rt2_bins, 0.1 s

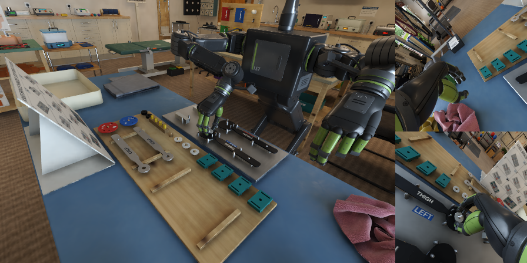R 452 28 45, 3 -1 -100, 100 1 3, 24, tips 15 28 124, 24 67 125, 6 66 125, -10 42 58, -22 41 53. L 478 392 181, 0 1 -100, -100 -1 0, 24, tips 15 -27 125, 24 -67 125, 6 -67 125, -10 -40 66, -21 -39 60. Base. Camera 905 456 440, -57 -62 -55, -76 65 4

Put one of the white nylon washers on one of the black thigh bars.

0 128 128 128 128 128 128 231 128 126 128 129 129 129 128 129 129 128 128 128 128 128 128 128 128 128 128 128 128 191 128 128 128 128 128 128 128 128 128 128 128 128 128 128 128 128 128 128
